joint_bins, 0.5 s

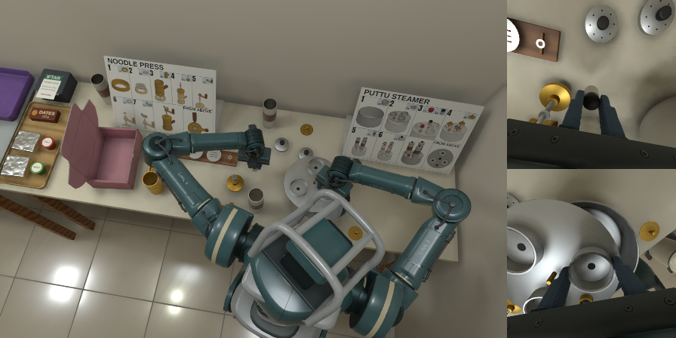R joints 109 15 -106 109 -75 74 -76, 357 0 154, -1 0 -100, -25 -97 1, 63. L joints 107 69 -118 125 -91 76 -109, 360 281 100, 0 -2 -100, 28 -96 2, 24. Torso joints 393. Base. Camera -129 49 1395, 34 17 -93, 43 -90 0

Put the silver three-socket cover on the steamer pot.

128 127 126 129 126 124 130 122 128 128 128 128 128 128 128 0 128 128 128 128
